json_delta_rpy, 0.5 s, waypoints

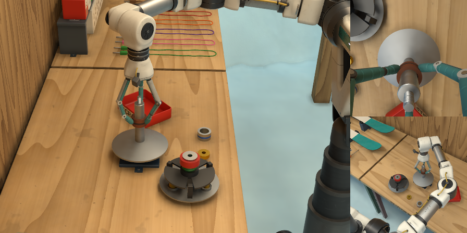R 644 -15 138, 0 0 -100, 80 -61 0, 36, tips 0 -23 198, 22 13 199, -21 13 199. Camera 689 1416 1082, -9 -83 -55, -100 9 2

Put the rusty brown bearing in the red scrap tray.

{"arm": {"position": {"x": -0.3, "y": -5.8, "z": 123.1}, "rotation": {"roll": 0.1, "pitch": -0.1, "yaw": -0.1}, "grip": 0.19, "thumb": {"thumb_x": 0.0, "thumb_y": 38.9, "thumb_z": -15.9}, "index": {"index_x": -45.7, "index_y": -26.4, "index_z": -23.8}, "middle": {"middle_x": 44.2, "middle_y": -27.0, "middle_z": -23.7}}}
